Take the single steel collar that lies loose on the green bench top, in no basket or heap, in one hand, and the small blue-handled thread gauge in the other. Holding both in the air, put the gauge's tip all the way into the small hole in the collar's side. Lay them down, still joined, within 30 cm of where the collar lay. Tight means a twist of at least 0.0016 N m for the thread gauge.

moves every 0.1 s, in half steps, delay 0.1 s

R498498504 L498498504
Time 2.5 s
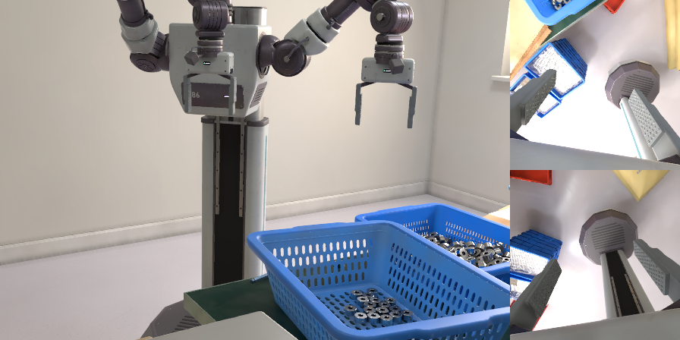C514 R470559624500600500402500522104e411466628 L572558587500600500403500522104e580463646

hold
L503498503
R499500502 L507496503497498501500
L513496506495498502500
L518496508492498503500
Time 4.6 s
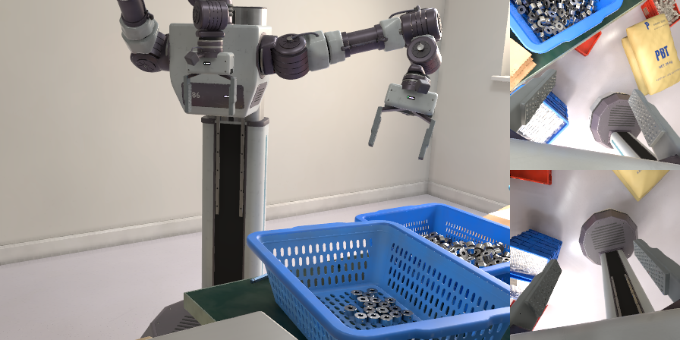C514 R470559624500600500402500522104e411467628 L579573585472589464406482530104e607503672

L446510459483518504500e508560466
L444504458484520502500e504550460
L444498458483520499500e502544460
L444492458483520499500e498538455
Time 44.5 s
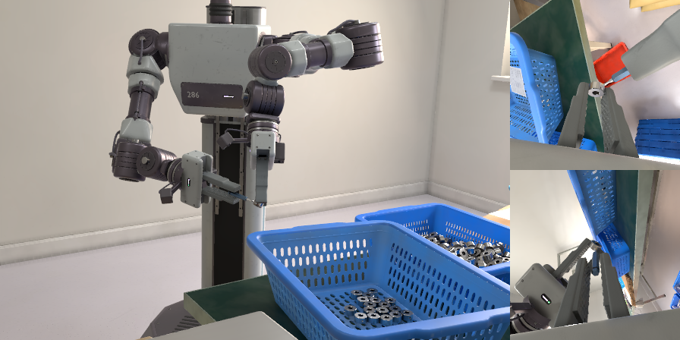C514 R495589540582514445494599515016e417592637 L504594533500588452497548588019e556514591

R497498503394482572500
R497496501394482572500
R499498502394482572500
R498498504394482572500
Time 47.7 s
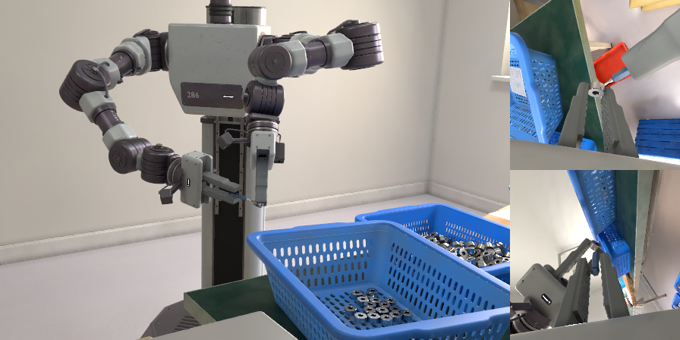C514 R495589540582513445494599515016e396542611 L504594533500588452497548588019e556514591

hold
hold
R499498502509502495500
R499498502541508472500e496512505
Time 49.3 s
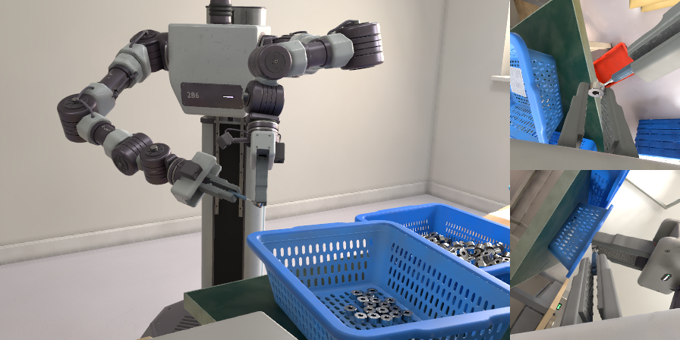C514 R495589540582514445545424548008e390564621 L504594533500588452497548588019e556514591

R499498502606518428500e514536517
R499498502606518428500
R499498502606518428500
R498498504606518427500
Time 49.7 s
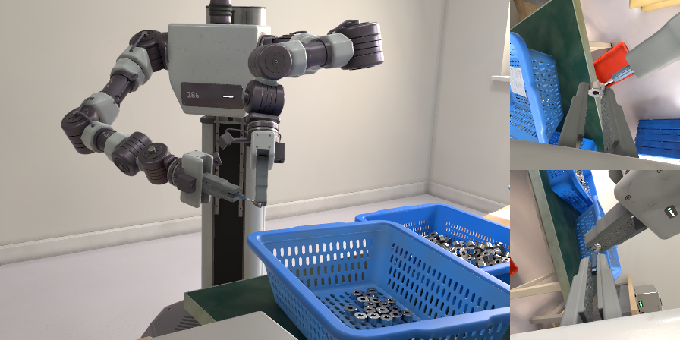C514 R495589540582514445501403476008e392572625 L504594533500588452497548588019e556514591

R498496504606518428500
R499496502606518428500
R499496502604518428500
R499498502604518428500
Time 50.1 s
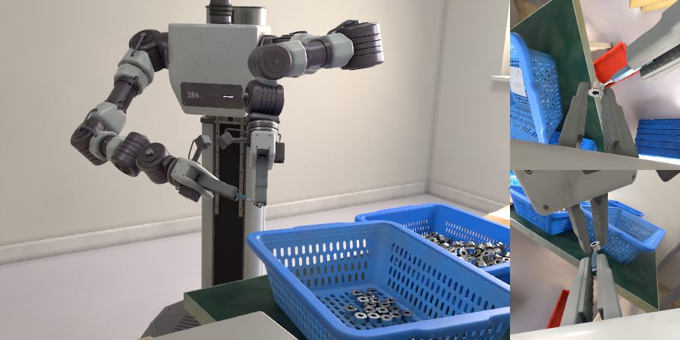C514 R495589540582514445456455422008e397580629 L504594533500588452497548588019e556514591

R499498502606518428500e536524513
R499498502606518428500
R499498502606518428500
R498498504604518428500
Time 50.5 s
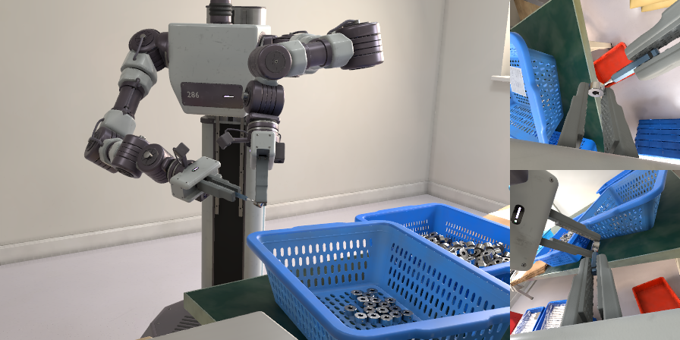C514 R495589540582514445444541428008e404586633 L504594533500588452497548588019e556514591

R498496504603518429500
R499496502603516429500
R499496502598516431500
R499498502566512455500
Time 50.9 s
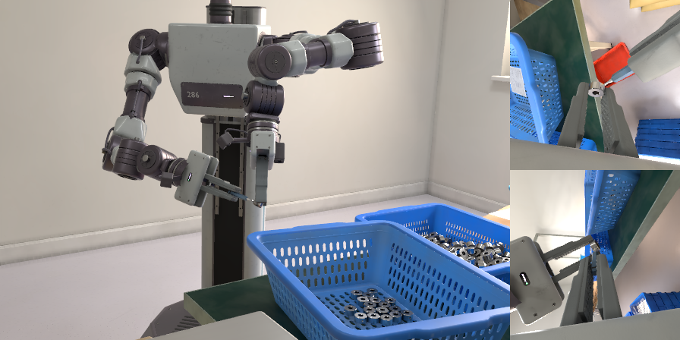C514 R495589540582514445474596486008e413591636 L504594533500588452497548588019e556514591

R498498504529506480500
hold
hold
R499496502
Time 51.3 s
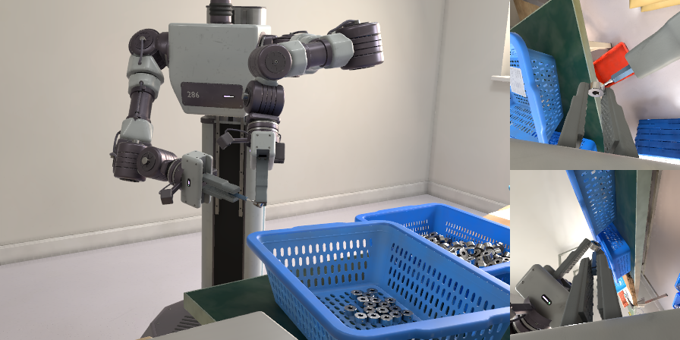C514 R495589540582514445495598517008e417592637 L504594533500588452497548588019e556514591

R499496502497498501508
hold
R498496504500500500500
hold
R498498504478496515500
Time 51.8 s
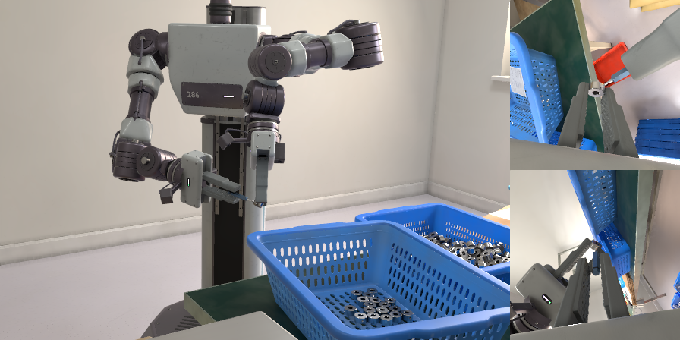C514 R495589540582514445494599516016e417592637 L504594533500588452497548588019e556514591

R499498502438490541500
R497498501407484562500e453482484
R497498503395482570500
R497498503393482571500
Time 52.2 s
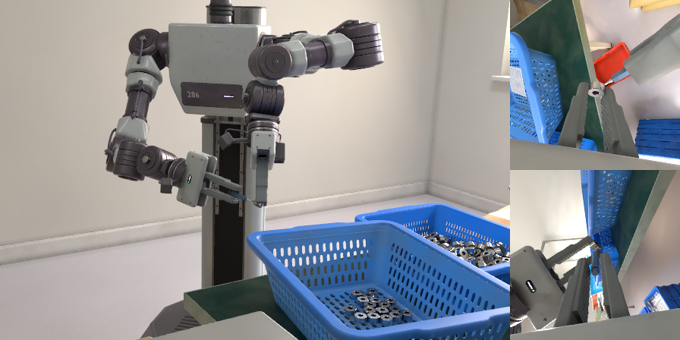C514 R495589540582514445471594480016e412590636 L504594533500588452497548588019e556514591

R498498504393482571500
R499498502394484572500
R499496502394484572500
R499498502394482572500e462462477
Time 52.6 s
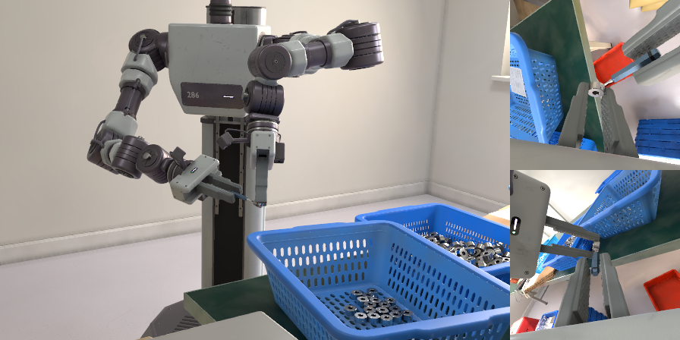C514 R495589540583514445445543428016e403586633 L504594533500588452497548588019e556514591

R498498504394482572500
R497498503394482572500
R498498504394482572500
R499498502394482572500
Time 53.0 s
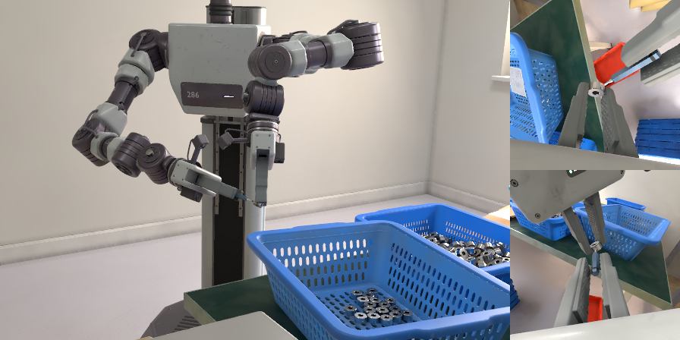C514 R495589540582514445455458422016e396579629 L504594533500588452497548588019e556514591

R498498504395482570500
R498498504393482571500
R498498504394482572500
R499498502394482572500e492454474
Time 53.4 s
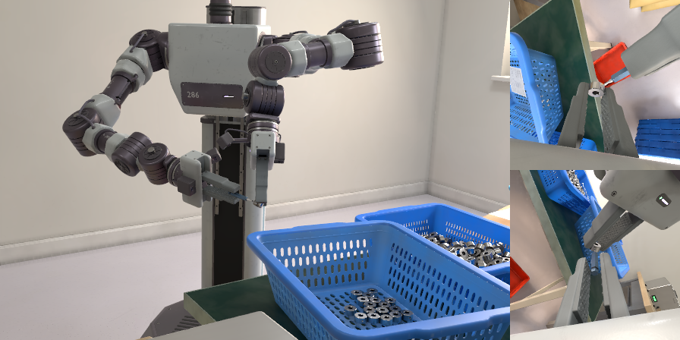C514 R495589540582514445505402483016e392572625 L504594533500588452497548588019e556514591

R499498502395482570500
R499498502393482571500
R498498504394482572500
R498496504394482572500
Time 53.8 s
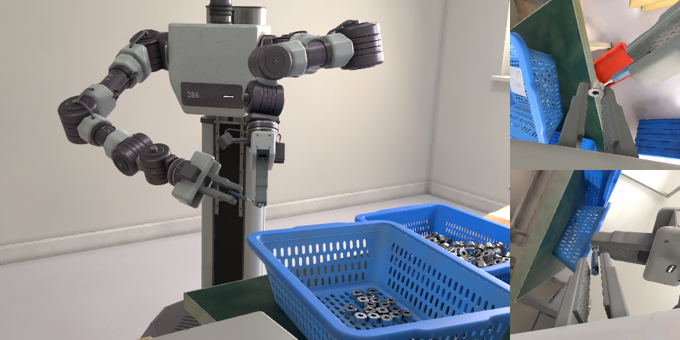C514 R495589540582514445547429553016e390563621 L504594533500588452497548588019e556514591

R499496502395482570500e510456476
R499498502393482571500
R499498502392482573500
R498498504394484572500
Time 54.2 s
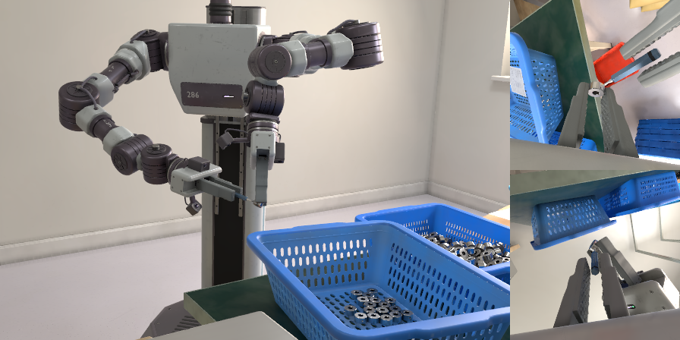C514 R495589540582514445556499583016e390554616 L504594533500588452497548588019e556514591

R500498504394482572500
R498498504394482572500e527458479
R499498502395482570500
R499498502417486555500
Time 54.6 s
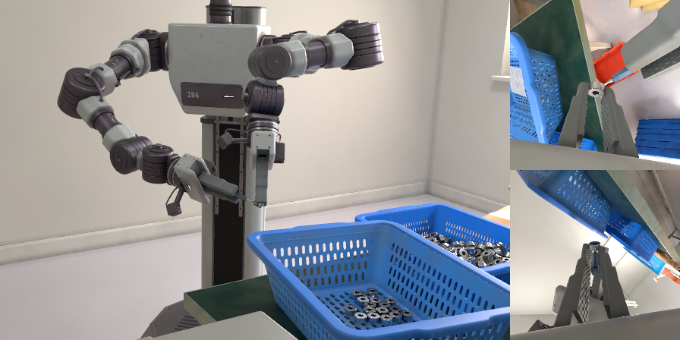C514 R495589540582514445520584551016e394545613 L504594533500588452497548588019e556514591

R499498502457492529500
R499498502487498510500
hold
hold
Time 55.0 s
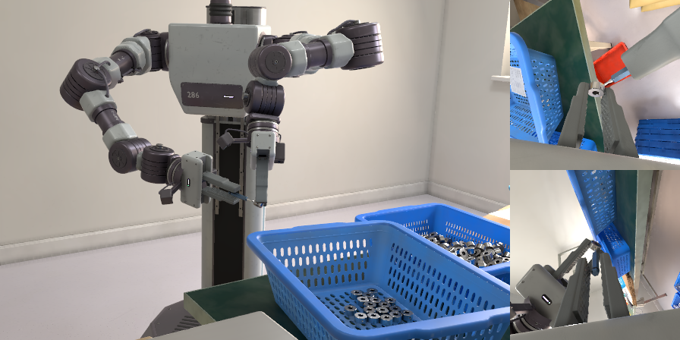C514 R495589540582514445494599516016e397541611 L504594533500588452497548588019e556514591

R498498504501500498492
hold
hold
hold
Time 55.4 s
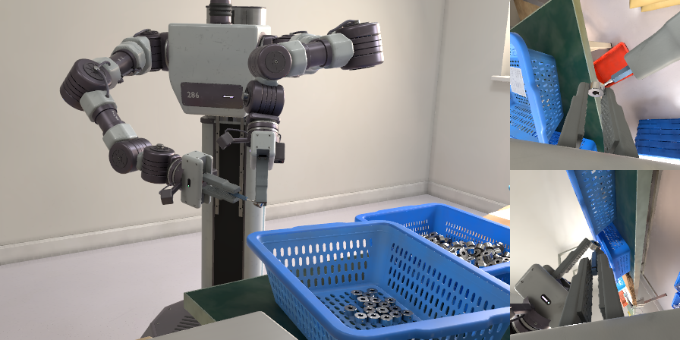C514 R495589540582514445494599516008e397542611 L504594533500588452497548588019e556514591

R499496502506502496500
R499496502540508474500
R499498502578514447500
R497498503600516430500
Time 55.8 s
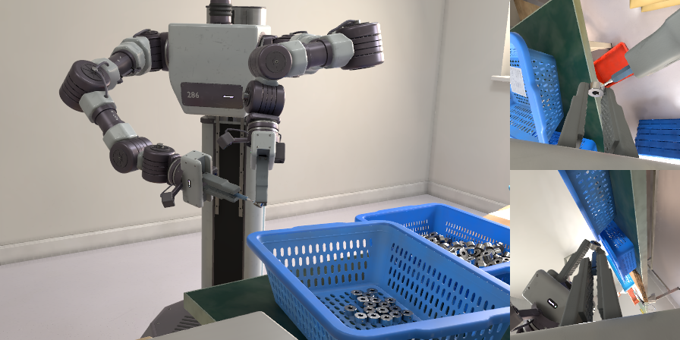C514 R495589540582514445506594533008e396542611 L504594533500588452497548588019e556514591

R497498503606518427500
R498498504606518428500e488540517
R498498504606518428500
R499498502606518428500
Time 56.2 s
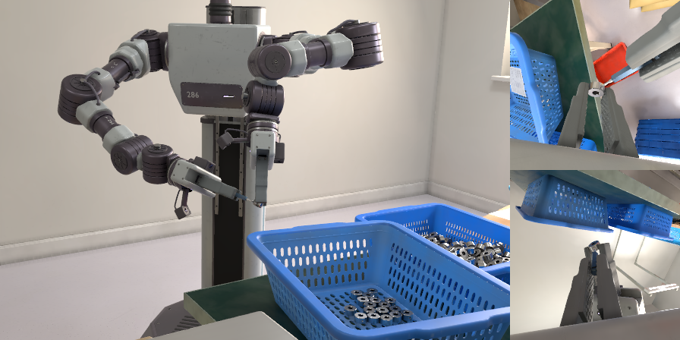C514 R495589540582514445548535580008e391551615 L504594533500588452497548588019e556514591

R499498502606518428500
R498498504606518428500
R498496504606518428500
R498496504604518428500
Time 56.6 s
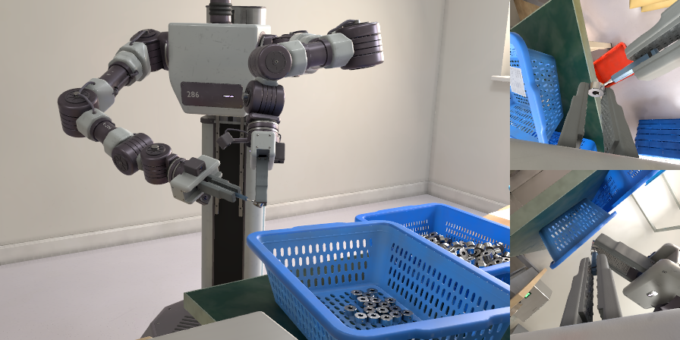C514 R495589540582514445556459572008e390559619 L504594533500588452497548588019e556514591

R499496502604518428500e510542517
R499498502606518428500
R499498502606518428500
R499496502606518428500
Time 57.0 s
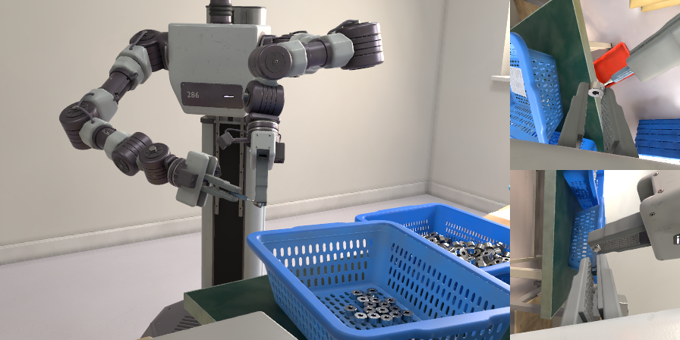C514 R495589540582514445519402504008e391568623 L504594533500588452497548588019e556514591

R498496504603518429500
R498496504606518428500
R499498502606518428500e526534516
R499498502606518428500
